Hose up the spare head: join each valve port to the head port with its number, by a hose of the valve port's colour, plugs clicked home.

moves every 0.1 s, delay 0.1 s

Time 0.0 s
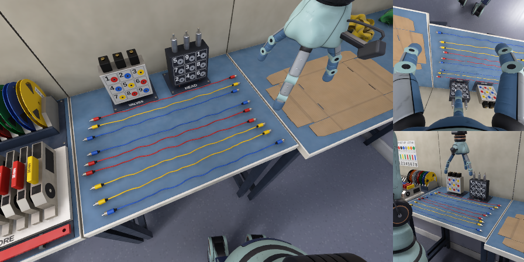C558 R548569328500600501400500497142t500418647i571541647m429541647e552502241 E498558

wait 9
Rt500501500i499500500m501500500
R500499500t500512500i490494500m510494500
R500498500
Rt500511499i491495499m509495499
Rt500507499i491495499m509495499
Rt500506500i490495500m510495500
Rt500505500i490494500m510494500
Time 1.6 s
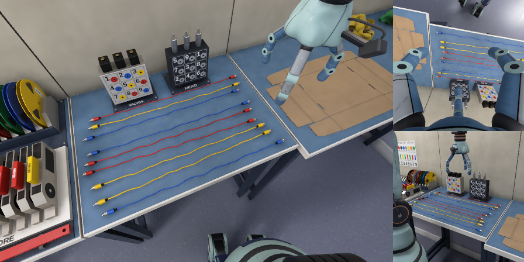C558 R548568328500600501400500497119t500432646i558534647m442534647e552502241 E498558

Rt500506500i489494500m511494500 B500500501
Rt500507500i490494500m510494500 B503504509
Rt500508500i490494500m510494500 B507510524
Rt500508500i490494497m510494497 B512516541
Rt500508500i490494493m510494493 B516521554
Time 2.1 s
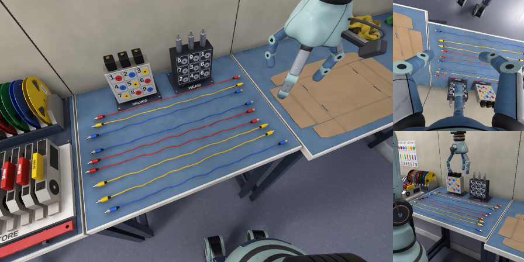C558 R548568328500600501400500497090t500442647i543525647m457525647e551503241 E498558

Rt500509500i490494489m510494489 B518525562
Rt500509500i489494489m511494489 B519527565
Rt500512494i490494492m510494492 B518526562
Rt500512490i490494496m510494496 B516523556
Rt500512488i492495499m508495499 B512517545
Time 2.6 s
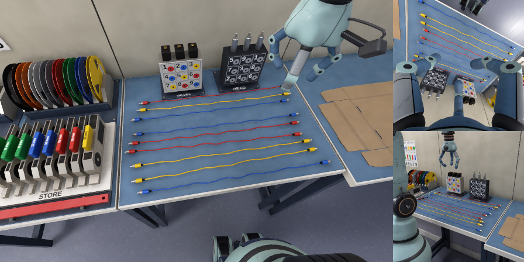C558 R548568328500600501400500497055t500456646i527516634m473516634e552502240 E498558

Rt500512491i495497500m505497500 B508511530
Rt500509495i497498500m503498500 B504505513
Rt500507498
Rt500505500
Rt500505500
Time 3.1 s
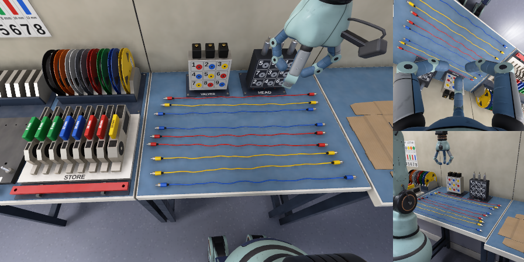C558 R548568328500600501400500497031t500473633i519511633m481511633e552502241 E498558

Rt500504500
hold
hold
hold
R500501500
R500506500e500506500
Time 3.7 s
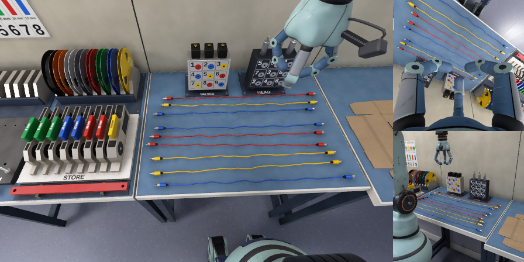C558 R548568328500600501400500497027t500479633i519511633m481511633e552502241 E498558

R500513499e500513500
R500518498e500520500
R500520499500500500500e500522500
R500524500e500522501
R500523501e500521500
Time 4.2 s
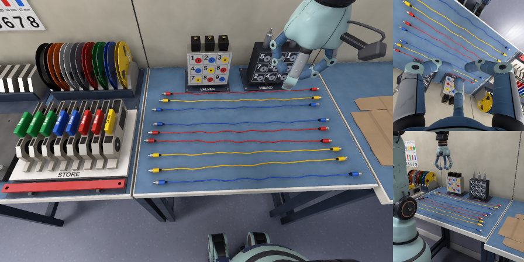C558 R548569328500600500400500497027t500479633i519511633m481511633e552501241 E498558

R500521501e500521500
R500519500e500520500
R500519500e500519500
R500520501e500519500
R500519501e500519500
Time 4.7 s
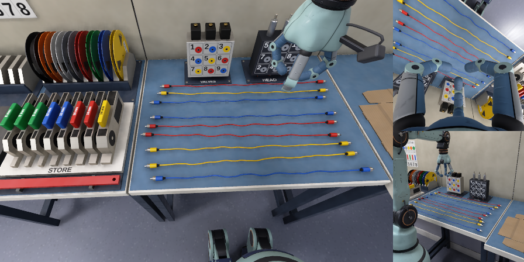C558 R548570327500600500400500497027t500479633i519511633m481511633e552502240 E498558

R500519500e500519500
R500519500e500519500
R500521500e500519500
R500520500e500519500
R500519500e500519500
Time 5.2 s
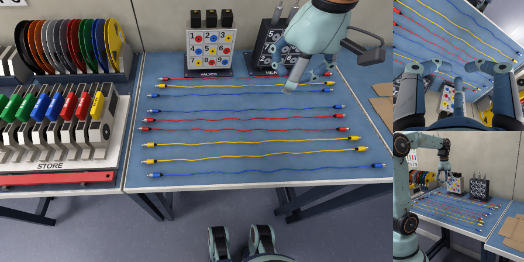C558 R548570326500600500400500497027t500479633i519511633m481511633e552502239 E498558

R500520500e500520500
R500520500e500521500
R500516500e500521499
R500510500e500518499
R500504500e500510499
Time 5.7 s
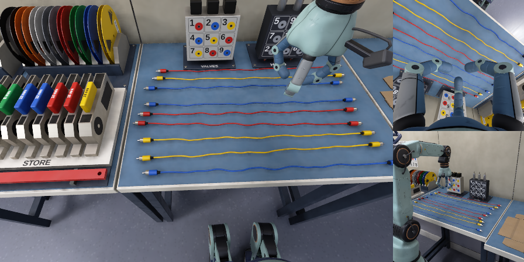C558 R548569323500600500400500497027t500479633i519511633m481511633e552501236 E498558

hold
hold
R500501500500500500500
hold
R500501500 E499499
E489486
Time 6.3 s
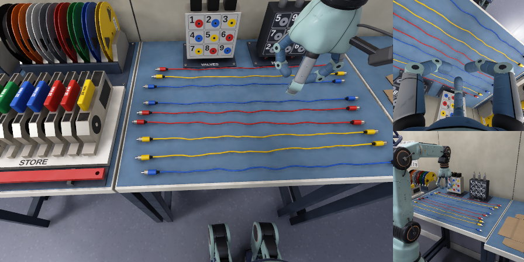C558 R548567323500600501400500497027t500479633i519511633m481511633e552502235 E498558

E469461
E448436
E440427
E451440
hold
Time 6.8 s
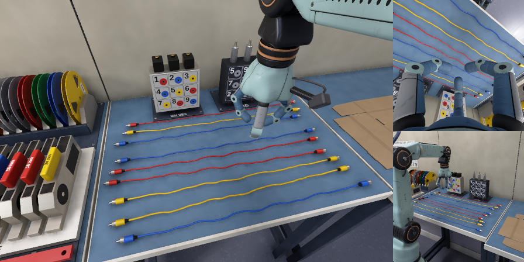C543 R529573327500600501403500477027t500479633i519511633m481511633e550507242 E486543

hold
hold
hold
hold
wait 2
R488505502500499500500
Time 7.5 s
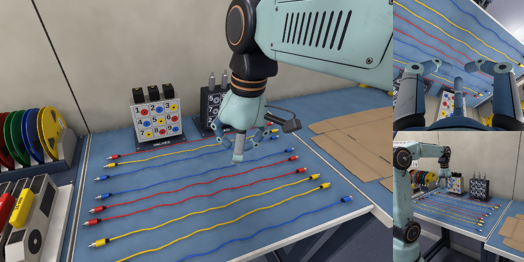C538 R522574328500600501405500470027t500479633i519511633m481511633e549509245 E482538

R475510505500497500500
R465513507500495501500
R459515508500495501500
R455517508500494501500
R453518509500494502500
